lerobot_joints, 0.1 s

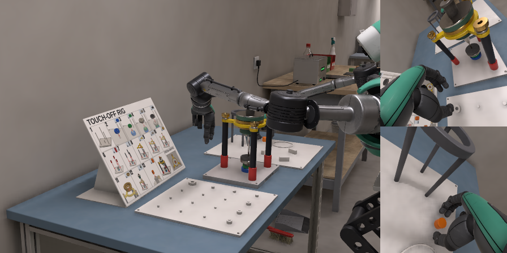R joints 107 64 -119 78 -102 37 -147, 617 -443 19, 0 0 -100, 99 -16 0, 40, tips 15 20 124, 24 74 125, 6 74 125, -10 40 66, -21 39 60. L joints 105 50 -91 76 120 -69 -48, 590 205 172, 0 0 -100, -34 94 0, 33, tips 15 -23 124, 24 -71 125, 6 -71 125, -10 -40 66, -21 -39 59. Torso joints 226. Base. Camera -87 1592 587, 46 -86 -24, -88 -47 1
{"right_j1.pos": 106.9, "right_j2.pos": 64.2, "right_j3.pos": -119.0, "right_j4.pos": 77.9, "right_j5.pos": -102.4, "right_j6.pos": 36.8, "right_j7.pos": -146.6, "right_grip.pos": 41, "right_thumb_x.pos": 15.2, "right_thumb_y.pos": 19.8, "right_thumb_z.pos": 123.7, "right_index_x.pos": 23.6, "right_index_y.pos": 74.4, "right_index_z.pos": 125.0, "right_middle_x.pos": 6.4, "right_middle_y.pos": 74.4, "right_middle_z.pos": 124.6, "right_ring_x.pos": -9.8, "right_ring_y.pos": 39.9, "right_ring_z.pos": 66.1, "right_little_x.pos": -20.8, "right_little_y.pos": 38.8, "right_little_z.pos": 59.8, "left_j1.pos": 104.8, "left_j2.pos": 49.7, "left_j3.pos": -90.9, "left_j4.pos": 75.5, "left_j5.pos": 119.8, "left_j6.pos": -68.8, "left_j7.pos": -48.4, "left_grip.pos": 34, "left_thumb_x.pos": 15.1, "left_thumb_y.pos": -22.7, "left_thumb_z.pos": 124.4, "left_index_x.pos": 23.8, "left_index_y.pos": -70.5, "left_index_z.pos": 125.0, "left_middle_x.pos": 6.0, "left_middle_y.pos": -70.9, "left_middle_z.pos": 125.0, "left_ring_x.pos": -9.8, "left_ring_y.pos": -40.3, "left_ring_z.pos": 66.0, "left_little_x.pos": -21.1, "left_little_y.pos": -38.9, "left_little_z.pos": 59.3, "t1.pos": 225.9, "forward.pos": 0.0, "left.pos": 0.0, "turn_left.pos": 0.0}

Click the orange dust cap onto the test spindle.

{"right_j1.pos": 106.9, "right_j2.pos": 64.2, "right_j3.pos": -119.0, "right_j4.pos": 78.0, "right_j5.pos": -102.4, "right_j6.pos": 36.8, "right_j7.pos": -146.5, "right_grip.pos": 41, "right_thumb_x.pos": 15.2, "right_thumb_y.pos": 21.2, "right_thumb_z.pos": 124.8, "right_index_x.pos": 23.5, "right_index_y.pos": 72.9, "right_index_z.pos": 126.1, "right_middle_x.pos": 6.4, "right_middle_y.pos": 73.0, "right_middle_z.pos": 125.7, "right_ring_x.pos": -9.9, "right_ring_y.pos": 39.5, "right_ring_z.pos": 65.8, "right_little_x.pos": -21.1, "right_little_y.pos": 39.2, "right_little_z.pos": 59.5, "left_j1.pos": 104.8, "left_j2.pos": 49.7, "left_j3.pos": -90.9, "left_j4.pos": 75.5, "left_j5.pos": 119.9, "left_j6.pos": -68.8, "left_j7.pos": -48.4, "left_grip.pos": 34, "left_thumb_x.pos": 15.1, "left_thumb_y.pos": -22.3, "left_thumb_z.pos": 124.5, "left_index_x.pos": 23.7, "left_index_y.pos": -70.6, "left_index_z.pos": 124.9, "left_middle_x.pos": 6.2, "left_middle_y.pos": -70.6, "left_middle_z.pos": 124.9, "left_ring_x.pos": -9.9, "left_ring_y.pos": -40.4, "left_ring_z.pos": 65.7, "left_little_x.pos": -20.9, "left_little_y.pos": -39.6, "left_little_z.pos": 58.6, "t1.pos": 225.9, "forward.pos": -0.1, "left.pos": 0.0, "turn_left.pos": 0.0}
